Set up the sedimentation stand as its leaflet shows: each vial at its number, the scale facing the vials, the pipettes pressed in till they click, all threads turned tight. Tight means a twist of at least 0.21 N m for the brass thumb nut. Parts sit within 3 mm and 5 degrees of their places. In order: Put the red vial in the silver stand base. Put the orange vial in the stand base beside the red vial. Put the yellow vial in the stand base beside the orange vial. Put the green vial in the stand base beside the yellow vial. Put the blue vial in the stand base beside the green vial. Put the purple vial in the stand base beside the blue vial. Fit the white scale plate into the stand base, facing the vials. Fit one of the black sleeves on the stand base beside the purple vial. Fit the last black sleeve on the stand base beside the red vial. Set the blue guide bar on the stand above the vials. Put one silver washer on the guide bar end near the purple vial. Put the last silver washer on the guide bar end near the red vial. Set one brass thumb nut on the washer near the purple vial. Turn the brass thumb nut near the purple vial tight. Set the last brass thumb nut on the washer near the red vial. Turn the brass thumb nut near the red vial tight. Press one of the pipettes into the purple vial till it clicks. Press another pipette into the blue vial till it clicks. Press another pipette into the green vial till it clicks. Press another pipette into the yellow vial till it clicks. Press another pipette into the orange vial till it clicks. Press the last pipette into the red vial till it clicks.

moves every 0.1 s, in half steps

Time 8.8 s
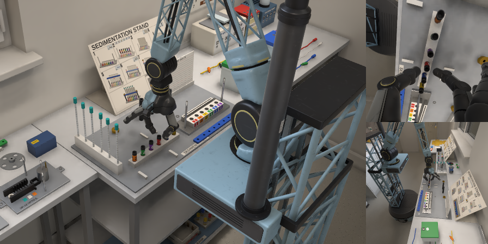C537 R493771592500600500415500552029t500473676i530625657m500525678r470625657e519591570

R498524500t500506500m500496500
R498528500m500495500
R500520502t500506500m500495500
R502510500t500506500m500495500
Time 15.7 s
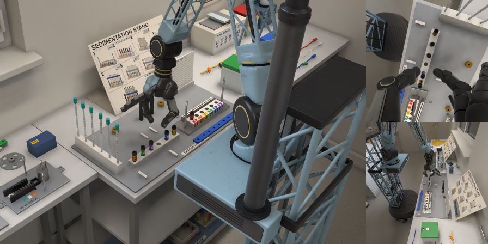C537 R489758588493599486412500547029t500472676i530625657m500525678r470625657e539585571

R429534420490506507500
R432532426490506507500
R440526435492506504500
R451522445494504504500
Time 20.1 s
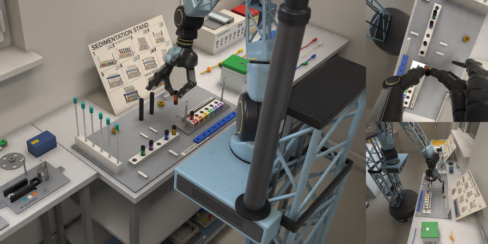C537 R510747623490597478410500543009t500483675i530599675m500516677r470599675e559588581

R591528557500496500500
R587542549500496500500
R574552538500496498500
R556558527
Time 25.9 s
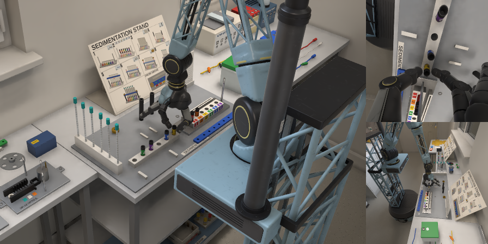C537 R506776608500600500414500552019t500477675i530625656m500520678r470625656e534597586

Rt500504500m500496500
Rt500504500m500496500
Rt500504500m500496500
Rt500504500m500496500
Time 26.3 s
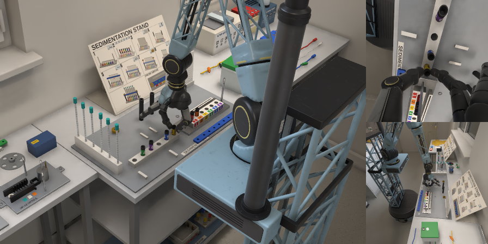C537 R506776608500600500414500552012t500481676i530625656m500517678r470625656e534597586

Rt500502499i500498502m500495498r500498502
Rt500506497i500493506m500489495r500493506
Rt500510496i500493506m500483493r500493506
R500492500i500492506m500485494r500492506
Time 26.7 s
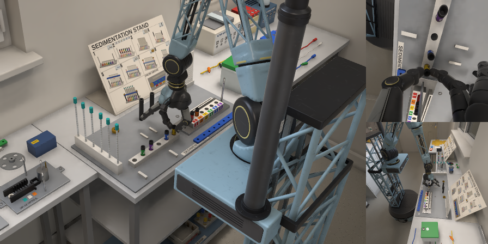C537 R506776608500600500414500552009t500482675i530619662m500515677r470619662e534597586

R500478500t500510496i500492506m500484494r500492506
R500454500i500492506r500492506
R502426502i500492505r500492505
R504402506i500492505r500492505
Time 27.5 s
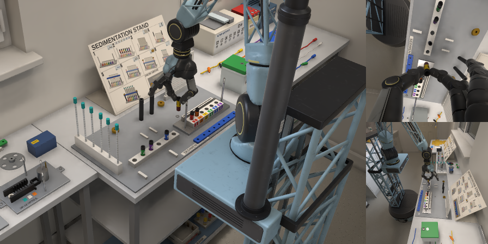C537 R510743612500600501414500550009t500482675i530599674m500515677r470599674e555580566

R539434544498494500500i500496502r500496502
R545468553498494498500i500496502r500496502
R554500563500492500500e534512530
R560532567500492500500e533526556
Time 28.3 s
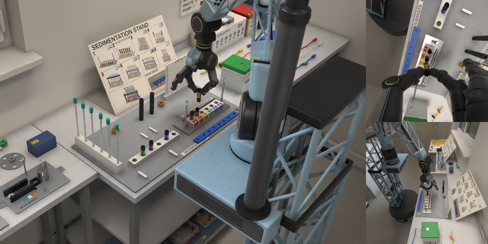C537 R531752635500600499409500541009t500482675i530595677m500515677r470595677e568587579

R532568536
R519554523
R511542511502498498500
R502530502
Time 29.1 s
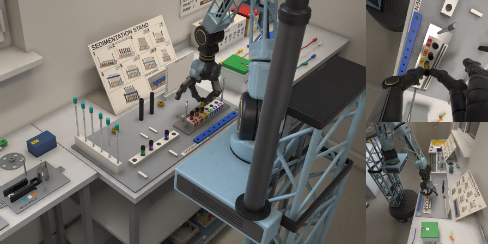C537 R534765639500600500408500539009t500482675i530595677m500515677r470595677e567596591

hold
hold
R498506502
R496514502
R496522500
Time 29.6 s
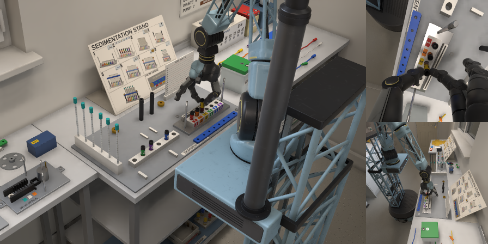C537 R534766640500600500408500539009t500482675i530595677m500515677r470595677e566596592

R498524500
R500524500
R500524500
R500522500
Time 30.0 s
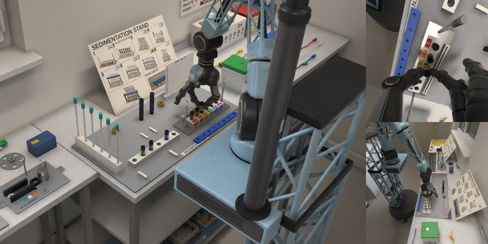C537 R534771640500600500408500539009t500483675i530595677m500515677r470595677e565599595

R500518498
R500508500
hold
hold
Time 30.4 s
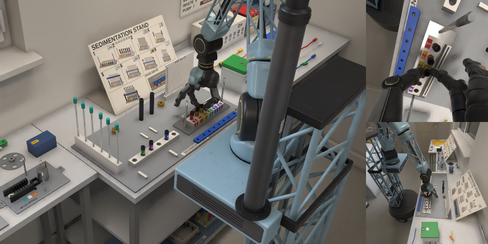C537 R534773639500600500408500539009t500483675i530595677m500515677r470595677e564601597

hold
Rt500505498m500492497
Rt500501500m500499500
R500500500500498500500t500499500m500501500
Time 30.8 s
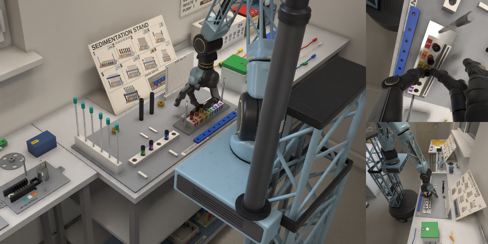C537 R534773640500600500408500539011t500482675i530595677m500516678r470595677e564601597

hold
R500498500500496500500t500499500m500500499
R500496500t500499500m500501500
R500484500t500495500i500502499m500505500r500502499
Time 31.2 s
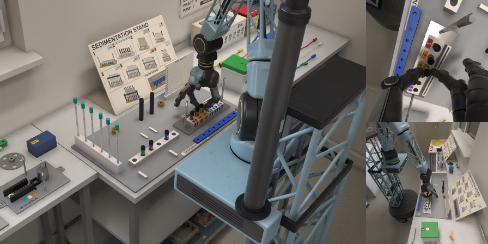C537 R534772640500600500407500537014t500480675i530595677m500518678r470595677e564601597

R498470498t500490500i500516491m500508500r500516491
R491442490t500492500i500520488r500520488
R485422481t500496500i500519488r500519488e519452441
R468414464500502500500i500514490r500514490
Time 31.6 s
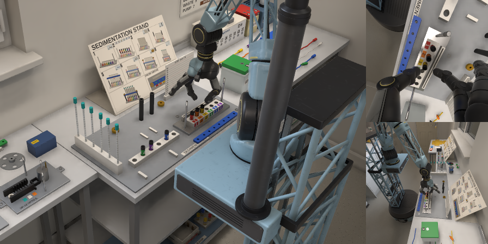C537 R532760637500600500407500537029t500473675i530615665m500525678r470615665e566594589

R455422449500504500500i500510492r500510492
R438440434498506500500i500507494r500507494
R431458424498506500500i500505496r500505496
R427478418498506500500
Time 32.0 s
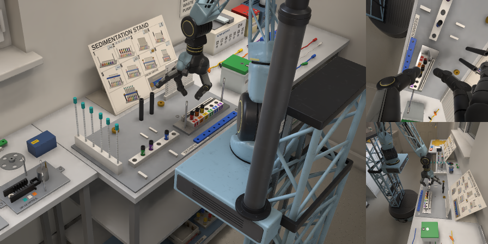C537 R520749623500600501409500541029t500473675i530624657m500525678r470624657e562584575

R427492418500506500500
R427506416498506500500
R427518416498506500500
R427526418498506500500
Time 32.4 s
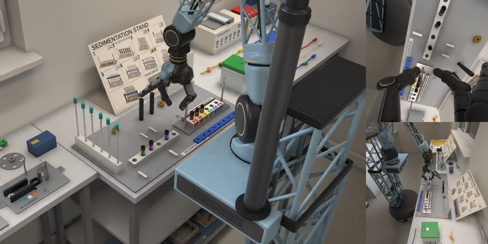C537 R505751606501600500411501545029t500473675i530625657m500525678r470625657e551582569

R427530420500506500500e444508499
R431532422500506502500e446512505
R436532426500506502500
R438534430498506500500
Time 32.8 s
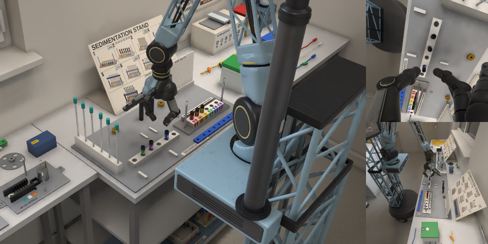C537 R491757590500600500413500549029t500473675i530625657m500525678r470625657e538584568

R438534430498504500500
R444532439500504500500
R455530447500504502500
R466526462
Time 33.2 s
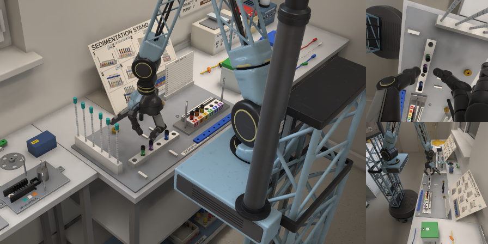C537 R480764578500600500414500552029t500473675i530625657m500525678r470625657e523587566

R481526477
R491528490
R498532496500500500500
R500526500
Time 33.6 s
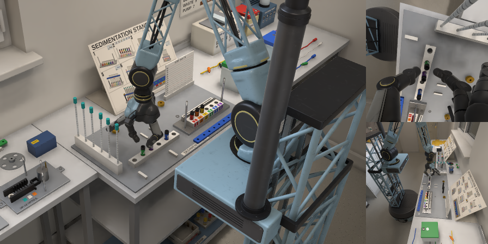C537 R479770576500600500414500552029t500473675i530625657m500525678r470625657e516591566

R500514502
hold
hold
R500514500
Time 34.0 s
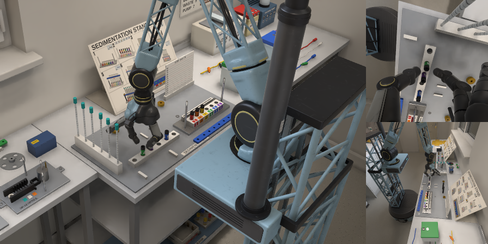C537 R478771576500600500414500552029t500473675i530625657m500525678r470625657e514592567

R500526500t500503500m500497500
R500530498t500504500m500496500
R500522498m500496500
R502512500t500504500m500496500
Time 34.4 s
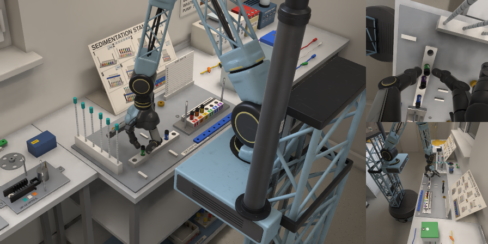C537 R479776576500600500414500552022t500476675i530625657m500522678r470625657e509595568

Rt500504500m500496500
R498500500m500496500
R500500500t500504500m500496500
Rt500504500m500496500
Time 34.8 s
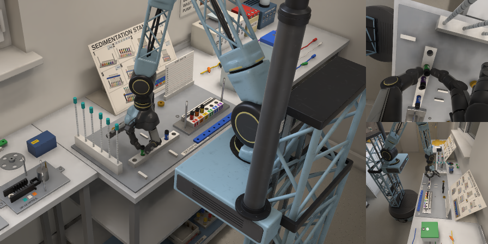C537 R478776576500600500414500552014t500480675i530625657m500517678r470625657e508596568

Rm500496500
Rt500501500m500498499
Rt500504498i500496504m500492496r500496504
Rt500508497i500493506m500485494r500493506
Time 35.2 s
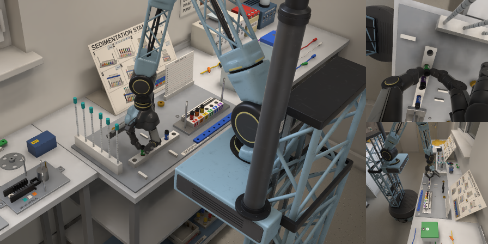C537 R478776576500600500414500552011t500481675i530623658m500515677r470623658e508596568

R500492500t500510496i500493506m500484494r500493506
R500478500t500510496i500492506r500492506
R500456502t500511496i500492506m500485494r500492506
R502432508i500492506r500492506
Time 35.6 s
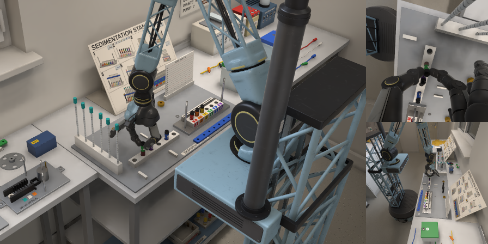C537 R478770577500600500414500552009t500482675i530613666m500515677r470613666e512593567

R510424527i500492505r500492505
R519428553500498500500i500492505r500492505e584462493
R526442575i500493504r500493504
R535454590498496500500i500493504r500493504
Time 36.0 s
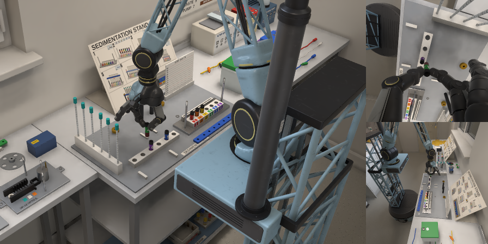C537 R482757588500600501414500551009t500482675i530604672m500515677r470604672e529585565

R544466600498496500500
R554476603500496500500i500495502r500495502
R560484601500496500500
R566490596500494500500i500496501r500496501
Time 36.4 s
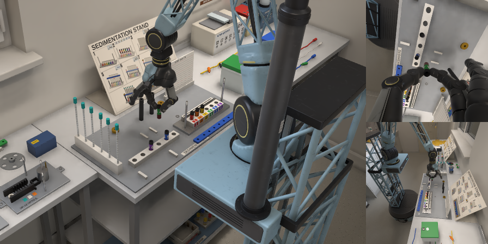C537 R493752608500600500412500548009t500482675i530598675m500515677r470598675e542585571

R572496594500494500500i500496502r500496502
R575500588502496500500
R581502583502496500500
R587504577502494500500
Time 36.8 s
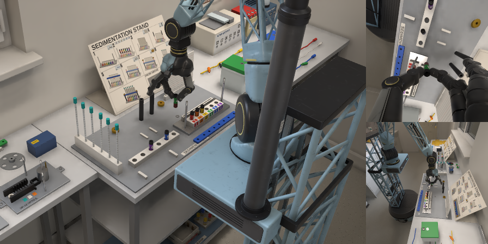C537 R509752626500600500410500544009t500482675i530595676m500515677r470595676e553587578

R591508575
R596512566500496500500e560518531
R596516560500496498500e560520531
R593522551502496498500
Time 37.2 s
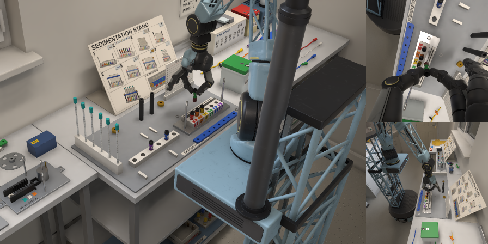C537 R528755640500600499409500541009t500482675i530594677m500515677r470594677e565591585

R579526541502496500500
R560532529
R539534518
R518538507
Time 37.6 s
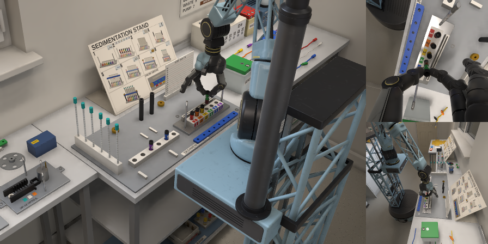C537 R539761645499600499408500540009t500482675i530594677m500515677r470594677e572595590

R504530502
R500520500
hold
hold
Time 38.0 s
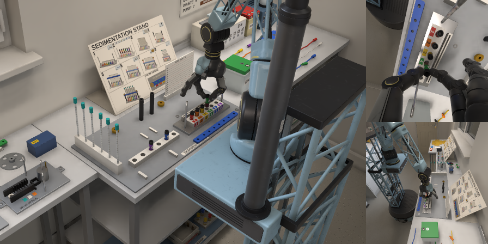C537 R540765645500600500408500540009t500482675i530594677m500515677r470594677e571597593

hold
hold
R500508500
R498516500
R498522500
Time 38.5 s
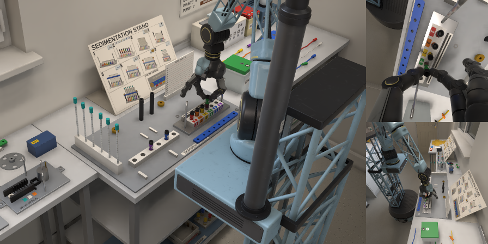C537 R540766645500600500408500540009t500482675i530594677m500515677r470594677e571598594

R500524500
R500524500
R500524500
R500520500
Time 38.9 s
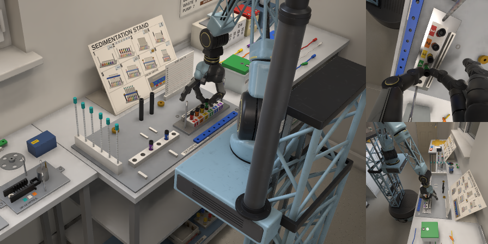C537 R539771646500600500408500540009t500482675i530594677m500515677r470594677e569601597

R500518498
hold
hold
hold
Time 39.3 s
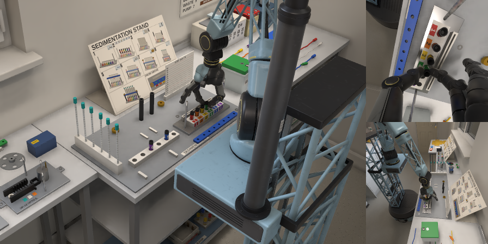C537 R539773645500600500408500540009t500482675i530594677m500515677r470594677e568603599

hold
hold
R500500500500498500500t500505498m500492497
Rt500499500m500499500
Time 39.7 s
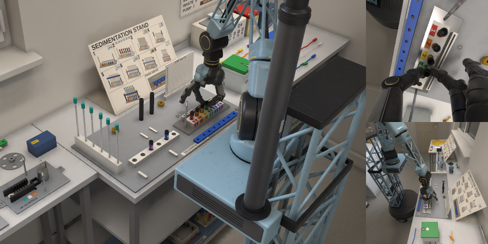C537 R539773645500600500408500540009t500482675i530594677m500515677r470594677e569602599

R500500500500496500500m500501500
R500498500
Rt500499500m500501500
R500494500500498500500
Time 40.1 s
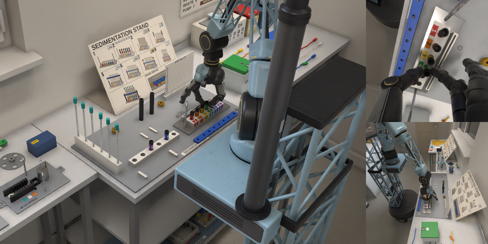C537 R539773645500600500407500538013t500480675i530594677m500517678r470594677e569602599

R500484500t500495500i500502499m500505500r500502499
R498466496t500492500i500516491m500508500r500516491
R487444485500502500500i500523487r500523487
R472426470500504500500t500496500i500522486r500522486
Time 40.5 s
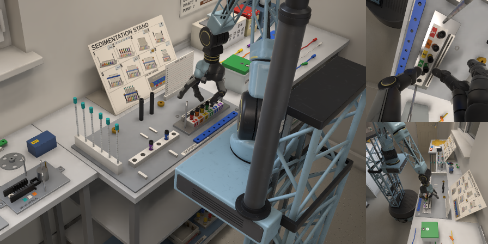C537 R539767644500600500407500537026t500474675i530608669m500523678r470608669e570598594

R455422451500506500500i500514490r500514490
R442430433500506500500m500501500
R431442424498506500500i500505496r500505496
R427452418498508498500i500505496r500505496e464460438
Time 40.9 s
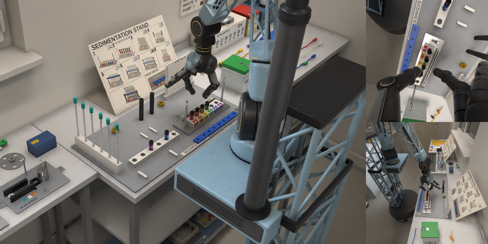C537 R528752632500600501409499541029t500473675i530621660m500525678r470621660e564587579

R423466414498510500500
R423482412498510500500
R421502413498508500500i500502498r500502498
R423520414498508500500
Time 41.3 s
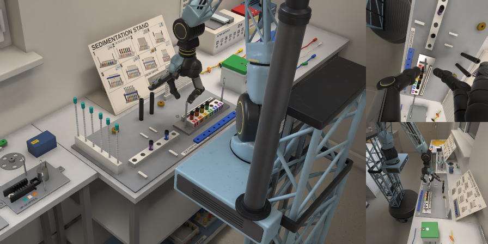C537 R512748614500600500412500547029t500473675i530623659m500525678r470623659e555582569

R432542426500508500500
R444560437500508500500i500503497r500503497e444526533
R461574456
R478578473498502502500
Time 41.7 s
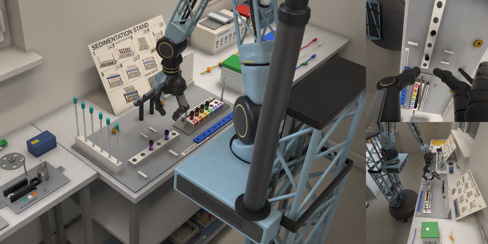C537 R500759601501600501414500552029t500473675i530622659m500525678r470622659e542586574

R489566489
R496550496
R500528500
R502514500
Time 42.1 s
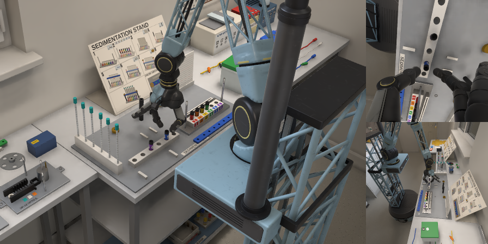C537 R499770600500600500415500552029t500473675i530622659m500525678r470622659e533592580

hold
hold
hold
hold
R500512502i500502498m500499500r500502498
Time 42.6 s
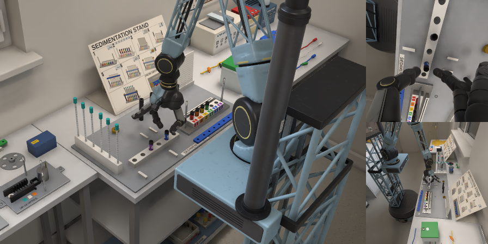C537 R499771600500600500414500552029t500473675i530622659m500525678r470622659e533592580

R502524502t500504500m500495500
R502528502
R502522500i500503497m500495500r500503497
Rt500504500m500495500
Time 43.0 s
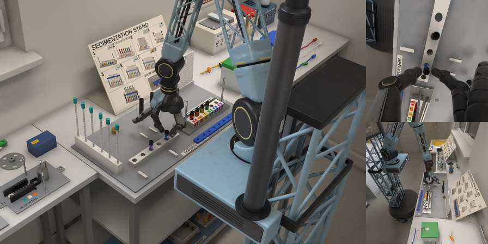C537 R500776600500600500414500552020t500476675i530621660m500520678r470621660e529596583

R500504500t500504500m500495500
Rt500504500m500495500
Rt500504500m500495500
Rt500504500m500495500
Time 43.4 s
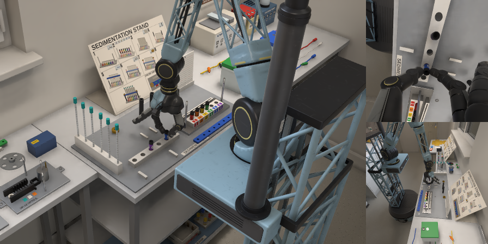C537 R499776600500600500414500552012t500480676i530621660m500516678r470621660e528596583

Rt500502499i500503497m500494498r500503497
Rt500506497i500499500m500488494r500499500
Rt500510496i500495504m500483492r500495504
Ri500494505r500494505
